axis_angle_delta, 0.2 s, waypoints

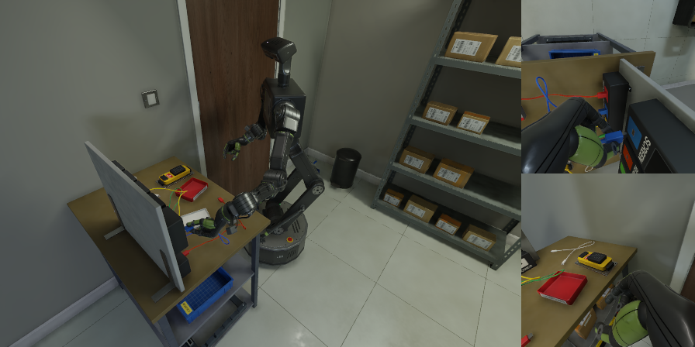R 322 95 121, 38 59 -71, 85 -53 0, 19, tips 15 23 124, 15 71 125, 6 43 74, -10 41 66, -21 39 59. L 477 674 214, 98 -21 -6, 5 -5 100, 2, tips 16 -35 124, 16 -57 126, 7 -45 62, -10 -44 56, -22 -42 51. Base. Camera 336 1299 909, -13 -79 -60, -99 14 3

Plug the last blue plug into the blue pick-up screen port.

right position: 0.0 0.0 0.0; rotation: -0.69 -0.73 -0.01 0.1; gripper: 1.8; thumb: 0.0 0.0 0.0; index: 0.0 0.0 0.0; middle: 0.0 0.0 0.0; ring: 0.0 0.0 0.0; little: 0.1 0.0 -0.1
left position: 0.1 0.1 0.0; rotation: 0.15 0.99 -0.01 0.4; gripper: 0.0; thumb: 0.1 -1.2 -0.4; index: 0.2 1.3 -0.5; middle: 0.0 0.0 0.0; ring: 0.0 0.0 0.0; little: 0.0 0.0 0.0
base: 0.0 0.0 0.0
